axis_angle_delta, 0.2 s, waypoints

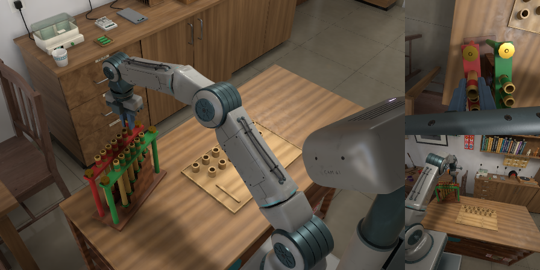R 721 -15 265, 1 -1 -100, -97 -25 -1, 17. Base. Camera -96 516 1119, 49 -53 -69, -74 -68 0

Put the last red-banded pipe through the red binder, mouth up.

position: 0.0 0.0 -2.7; gripper: 1.1
base: 0.0 0.0 0.0
